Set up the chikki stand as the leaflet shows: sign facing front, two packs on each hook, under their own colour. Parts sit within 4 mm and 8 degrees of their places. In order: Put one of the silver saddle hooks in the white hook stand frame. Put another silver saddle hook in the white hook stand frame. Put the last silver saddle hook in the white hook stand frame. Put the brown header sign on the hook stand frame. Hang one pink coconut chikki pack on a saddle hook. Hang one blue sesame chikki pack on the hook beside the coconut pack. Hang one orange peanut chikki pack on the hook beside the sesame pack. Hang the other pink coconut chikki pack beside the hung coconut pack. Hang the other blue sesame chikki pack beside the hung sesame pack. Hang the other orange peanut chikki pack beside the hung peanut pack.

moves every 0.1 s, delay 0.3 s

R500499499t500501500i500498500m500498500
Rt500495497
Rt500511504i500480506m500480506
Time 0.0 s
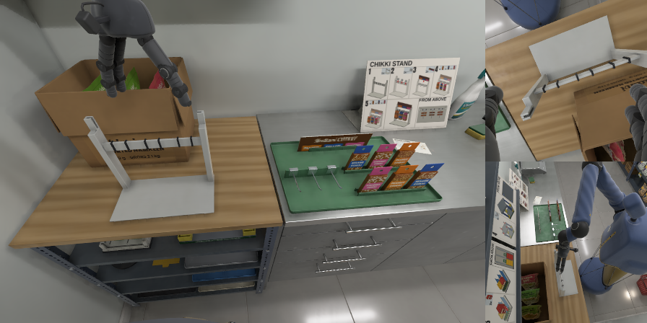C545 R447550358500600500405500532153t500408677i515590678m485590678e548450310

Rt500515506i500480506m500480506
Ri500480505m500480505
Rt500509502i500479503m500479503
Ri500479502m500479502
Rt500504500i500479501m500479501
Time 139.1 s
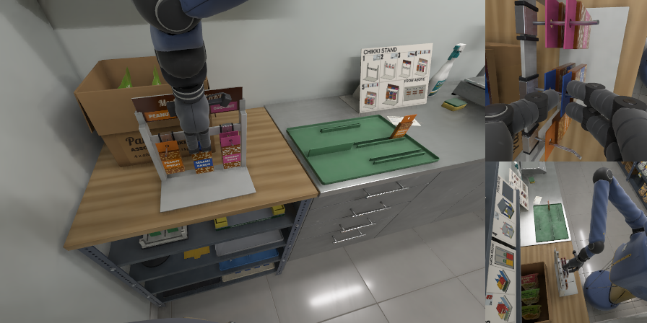C545 R470584359491594533522534409008t500480677i515510678m485510678e576462319

R540478506e542493482
R549484509e548497481
R551489511e549503483
R551496513e547508486
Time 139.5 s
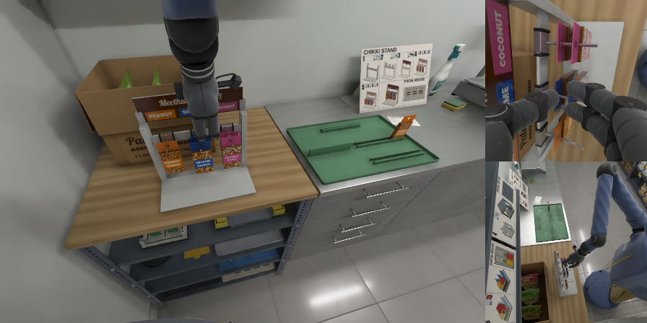C545 R480574361491594533522534409008t500480677i515510678m485510678e589459313

R550500515499501499500e545510487
R550503516e543513487
R550504516e542514486
R551505516e542514485
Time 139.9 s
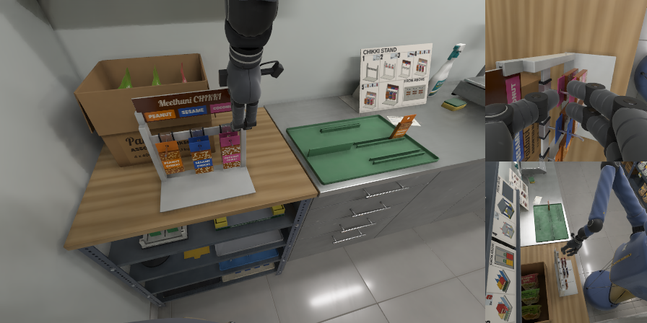C545 R503572367491594533522534409008t500480677i515510678m485510678e609461306

R550504516e539515485
R550505516e537516485
R550505517e536516484
R549505516e534515484
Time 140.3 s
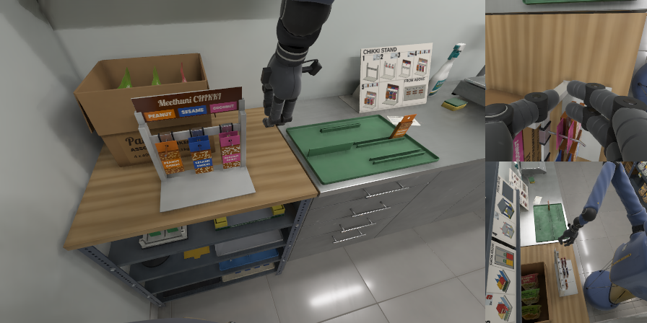C545 R525574374491594532522533408008t500480677i515510678m485510678e626466299

R550505516e532515483
R550505516e530516484
R550505516e528516484
R550505516e525516485
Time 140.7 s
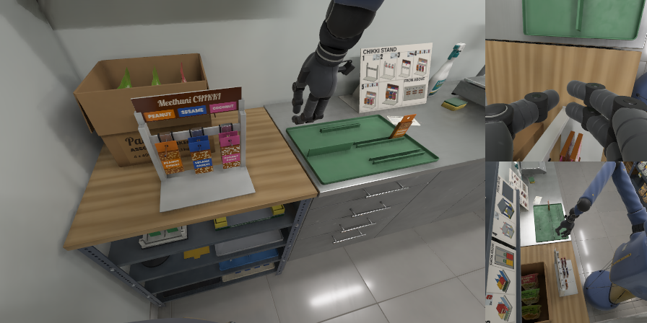C545 R544577380491594532522533408008t500480677i515510678m485510678e637471294

R550505516e523516485
R550504517e521515486
R550504517e520514487
R550504516500500499500
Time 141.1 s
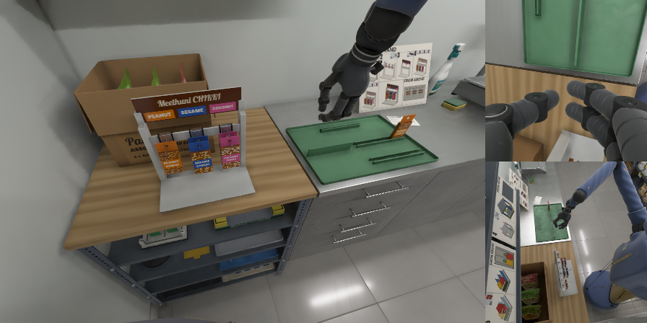C545 R569580388492594532522533408008t500480677i515510678m485510678e651479285

R550505516
R550505516
R550505516e512512492
R549505516e510510493
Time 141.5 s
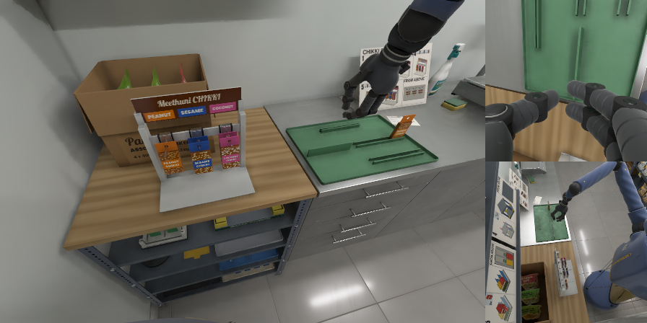C545 R591583395492595531522533408008t500480677i515510678m485510678e659485279

R548504516e509511496
R548505516e508512498
R548505516e506511500
R548506516500501499500
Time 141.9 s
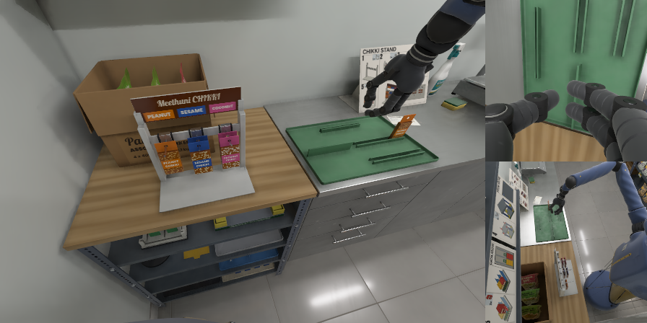C545 R611585402492595531522532408008t500480677i515510678m485510678e662488276

R547506515
R546507515
R546507515
R545508514e506522509
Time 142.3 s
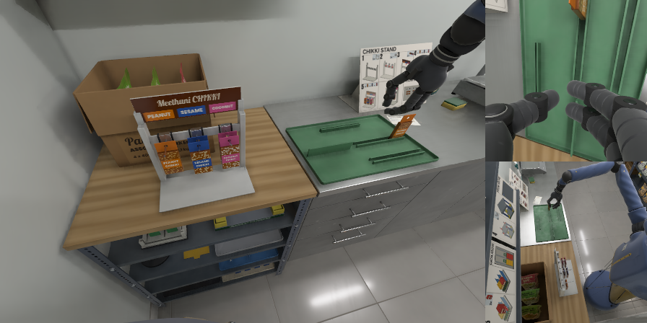C545 R634589409492595531522532408008t500480677i515510678m485510678e665493276

R543509514e505524511
R541512513e502519512
R536513512e499514512
R523513507
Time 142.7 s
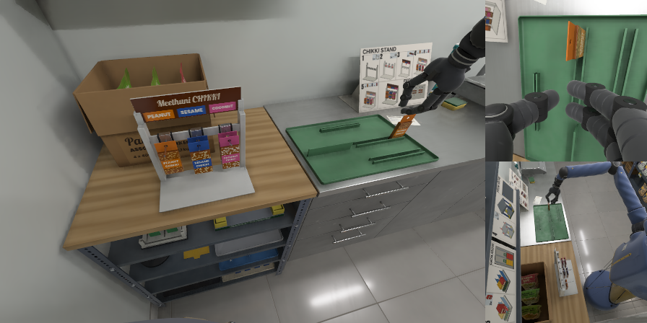C545 R655593416492595531522532408008t500480677i515510678m485510678e667500279

R511512503
R503507501
hold
hold
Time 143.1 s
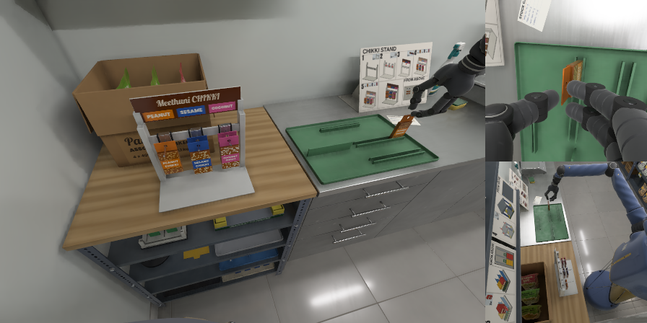C545 R666599419492595531522532408008t500480677i515510678m485510678e667504282

R498498499
hold
hold
hold
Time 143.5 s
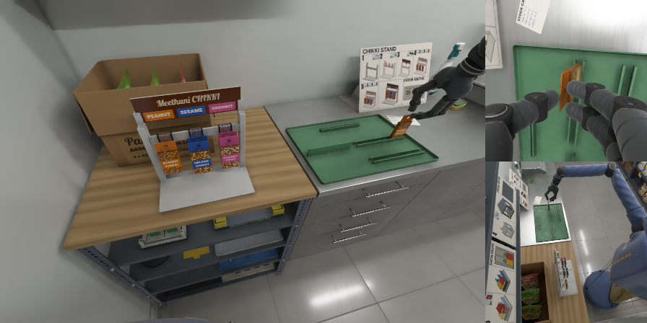C545 R666600420493595531522532408008t500480677i515510678m485510678e667505283

R499497499
hold
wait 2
R497505502501500500500
R496512504
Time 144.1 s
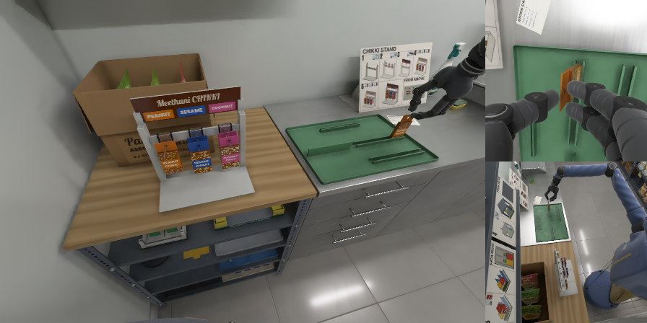C545 R667600420493595531522532408008t500480677i515510678m485510678e667505283

R497514502
R498510500
R498505498
R498500498501500500500
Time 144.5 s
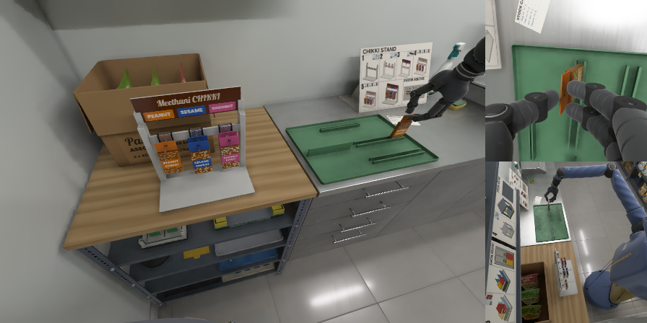C545 R666604421493595532522533408008t500480677i515510678m485510678e667507284

hold
hold
Ri500494497m500494497
hold
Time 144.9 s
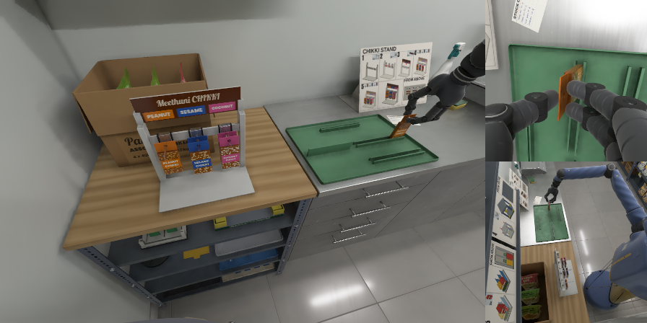C545 R666606421493594533522533408008t500480677i515510678m485510678e668508283

R499499499i500494497m500494497
Ri500496498m500495498
R499498499i500497498m500496498
Ri500497498m500497498
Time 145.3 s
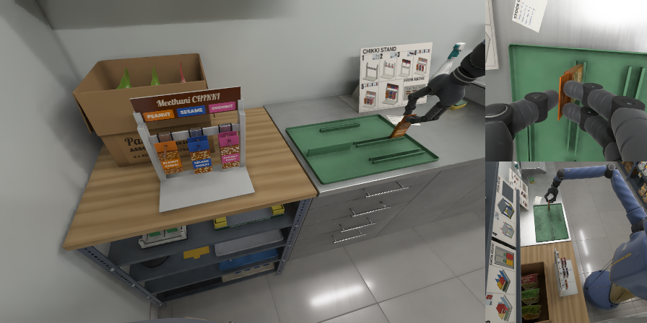C545 R666606421492594533522533408003t500480677i515505675m485505675e668508283

Rt500501500
Rt500502499i500497498m500498498
Rt500504499i500496498m500498498
Ri500496497m500497498
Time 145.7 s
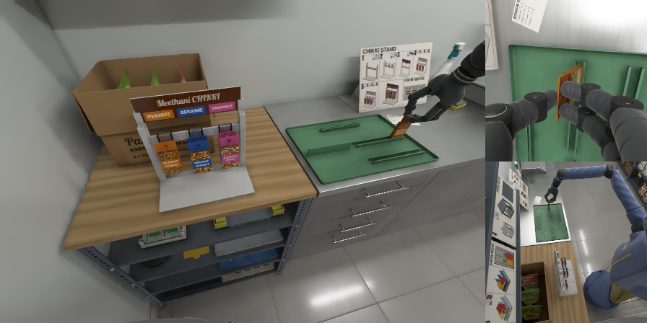C545 R666606421492594533522533408001t500479677i515502674m485502674e668508283

Rt500505499i500495498m500497498
Ri500495497m500496497
R498496499t500505498i500495497m500495497
R498488499m500494497
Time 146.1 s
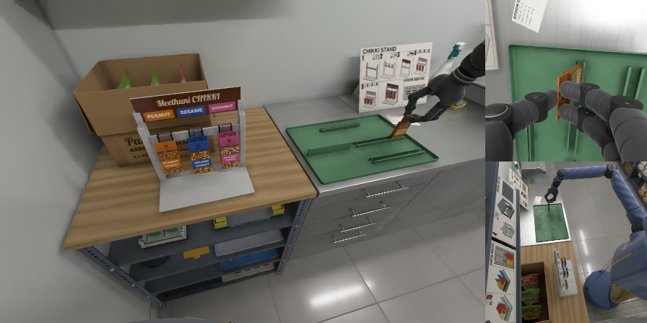C545 R666606421492594533522533408000t500480677i515501672m485501672e668508283

R499479499m500494497
R499471500
R498468500
R498473499
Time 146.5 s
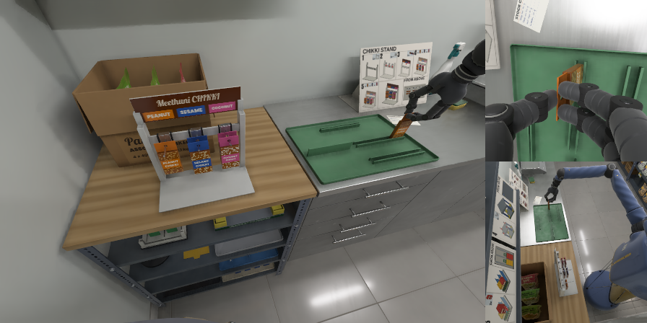C545 R666602420492594533522533408000t500480677i515500672m485500671e668506282

R499481499
R499490499
R499495500
hold
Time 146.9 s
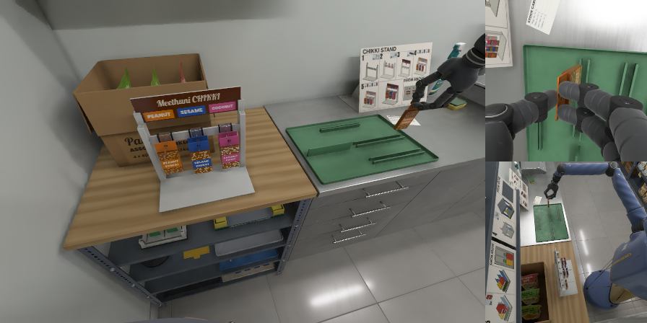C545 R666592421492594533522534408000t500480677i515500672m485499671e666502282

hold
R486497493e501499498
R472497487e503497493
R461496482e505497489
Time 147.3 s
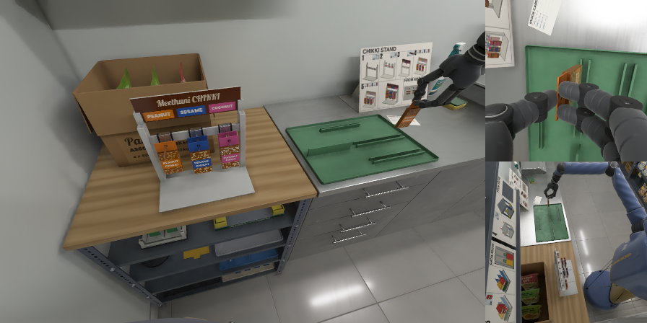C545 R666591421492594532522533408000t500480677i515500672m485499671e666502282

R453496478
R449494477500499501500
R448495476
R447495476
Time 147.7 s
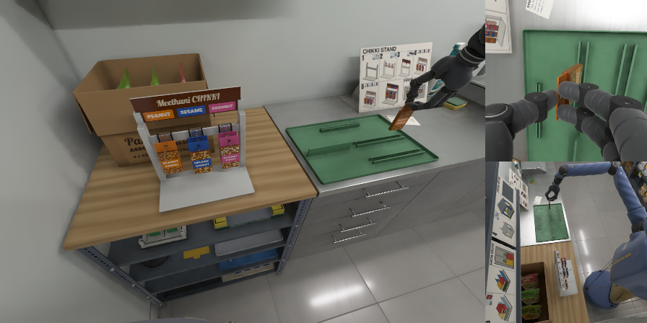C545 R651590414493594533522534408000t500480677i515500671m485499671e668499276

R448495476e501495494
R448494476e499494496
R447494475e499495498
R447495475500500500500e498496500
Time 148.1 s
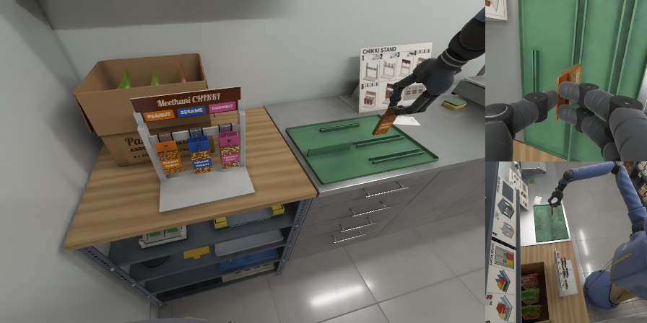C545 R629589404492594533522534409000t500480677i515500671m485499671e669497272

R448494475e496494501
R448494475e495494503
R448493476e493492506
R448495476499499501500e492492508
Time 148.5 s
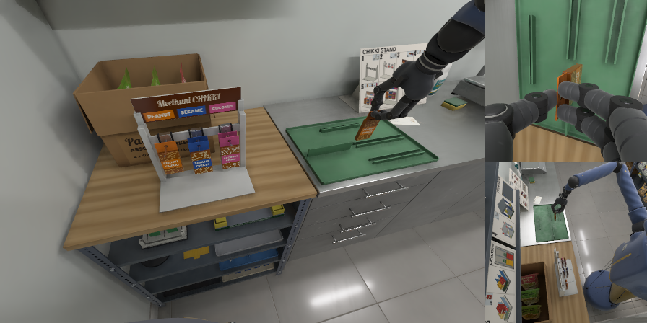C545 R608587394493594534522535409000t500480677i515500671m485499671e668493272

R447495476500499501500e491492509
R448495476e488491511
R448494476e486490513
R448494476e484489514
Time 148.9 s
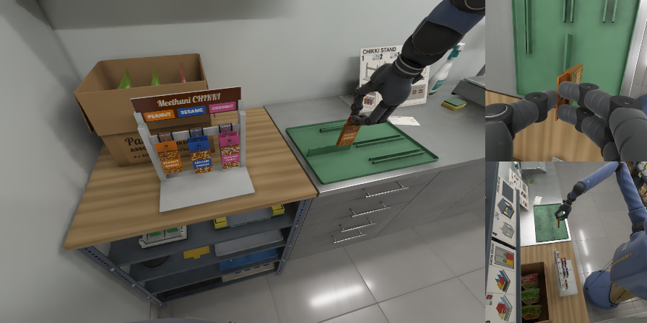C545 R586585384492594534522535409000t500480677i515500671m485499671e664489275

R447495476e482488516
R447496477e479487518
R447496477e477487519
R447496477e475487520
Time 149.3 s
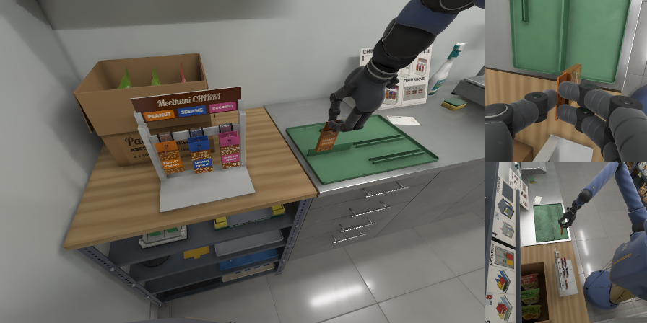C545 R564583374492593535522535409000t500480677i515500671m485499671e656482282

R447496477e472486521
R448497478e469486521
R447497478e467486521
R447498478501499500500e464487522
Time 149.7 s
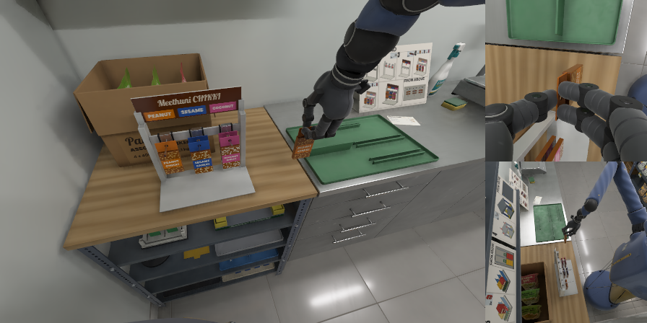C545 R542582365492594534522535409000t500480677i515500671m485499671e643475291

R446498479e461487522
R446499479500500501500e458487521
R446499479e456488520
R446499480e454489519
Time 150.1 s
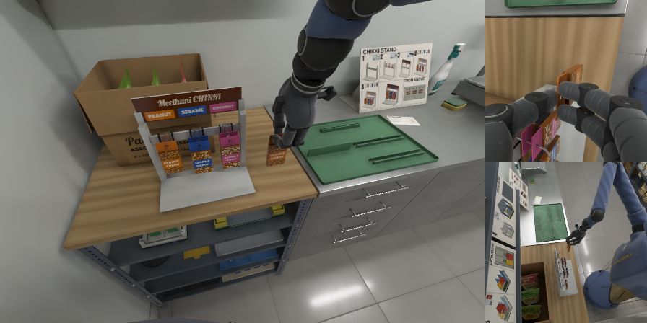C545 R520582356492593536523536410000t500480677i515500671m485499671e625467301

R447501481e452491518
R447501482e451492517
R448501482e450493515
R449501483501499500500
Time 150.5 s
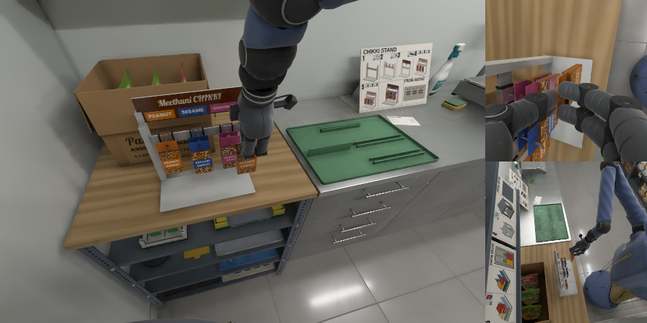C545 R497582348492593535522536410000t500480677i515500671m485499671e604461309

R450501485
R451501486
R454501487e456499507
R456501490e458499505
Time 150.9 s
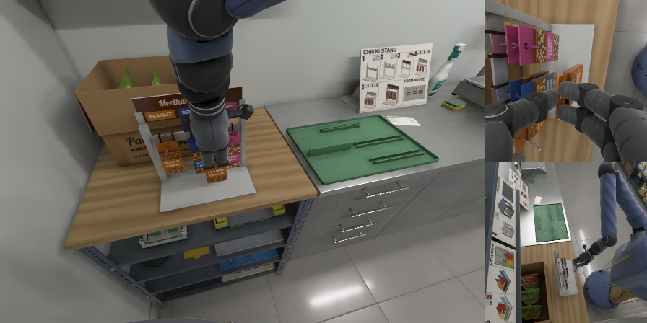C545 R476583341492593536523537410000t500480677i515500671m485499671e580458314

R459501493e462501504
R467501498e471503504
R477501502e482504504
R489500502
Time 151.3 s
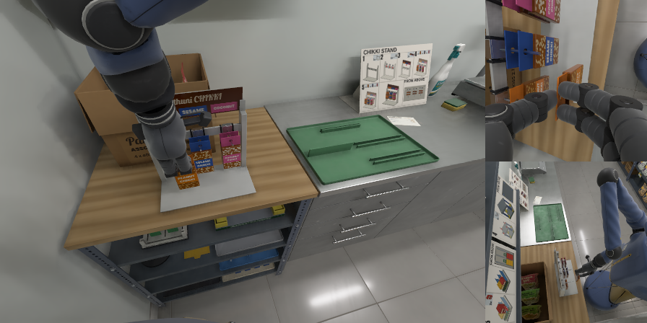C545 R458584337492593536523537410000t500480677i515500671m485499671e561457316

hold
R500499499
hold
hold
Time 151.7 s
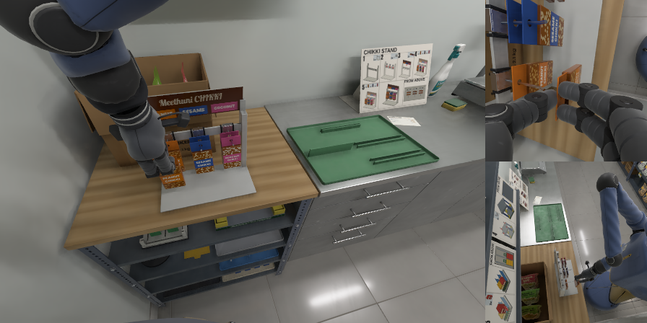C545 R452584338492593536523537410000t500480677i515500671m485499671e555457317

hold
hold
hold
R500500499
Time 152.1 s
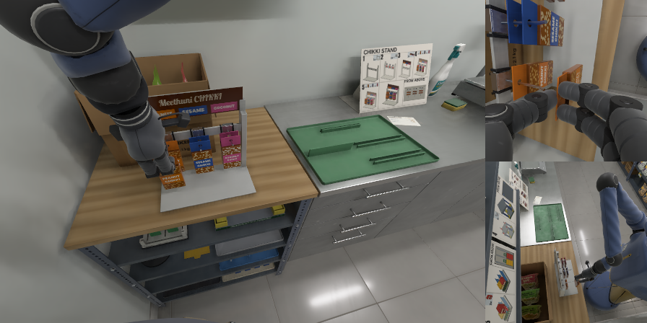C545 R452584338491593536523537410000t500480677i515500671m485499671e556458317

hold
hold
hold
R497500505501500501500
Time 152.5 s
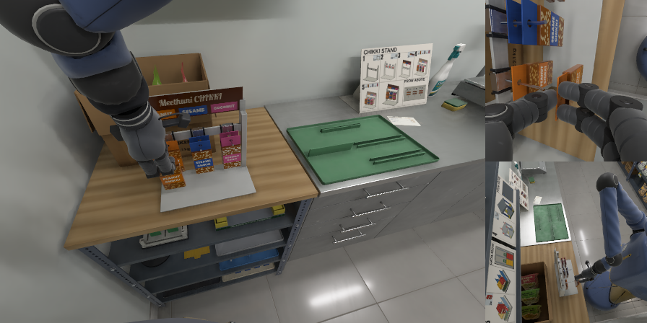C545 R452585338491593536523537410000t500480677i515500671m485499671e556458317

R496502511502500502500
R496501512
R496499510
R496499508
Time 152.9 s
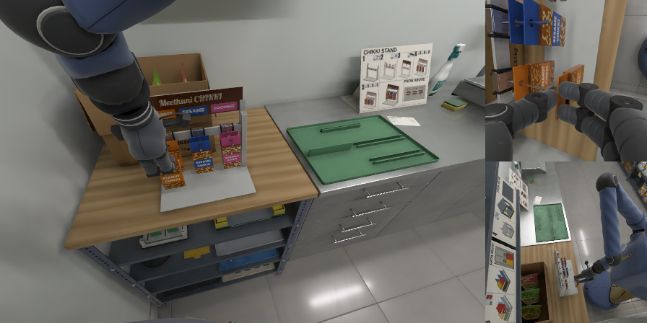C545 R451585340490592537523538410000t500480677i515500671m485499671e556459318

R497502507
R498503506501500500500
R498503506
R497502506
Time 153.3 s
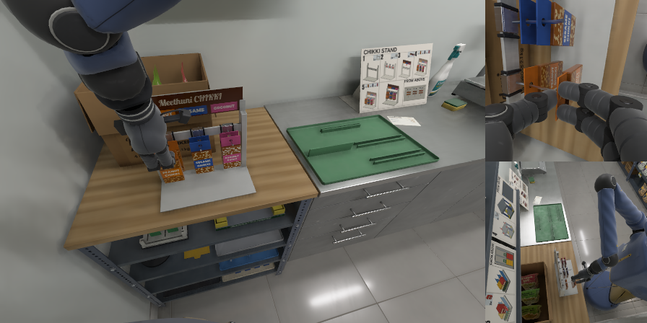C545 R450586345490592537522539410000t500480677i515500671m485499671e556460320

R497501506
R497500508
R496499509
R496499510
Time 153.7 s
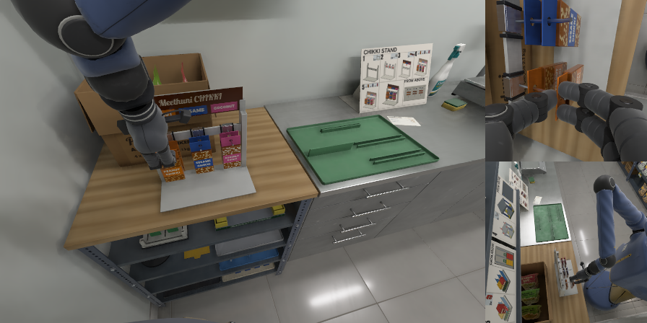C545 R449587348490592538522539411000t500480677i515500671m485499671e555461321

R497499509500500500500
R497499507499500500500
R498498505
R499498503
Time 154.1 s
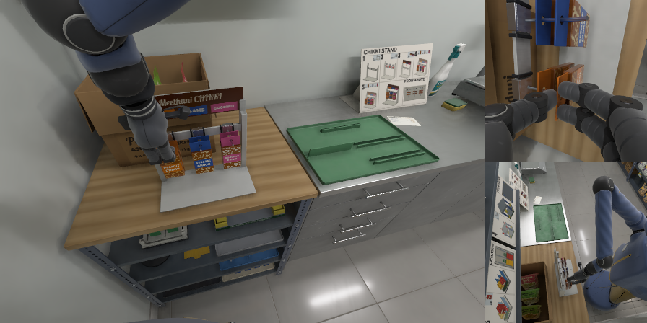C545 R448587352490592537522539411000t500480677i515500671m485499671e555463322

hold
hold
hold
hold
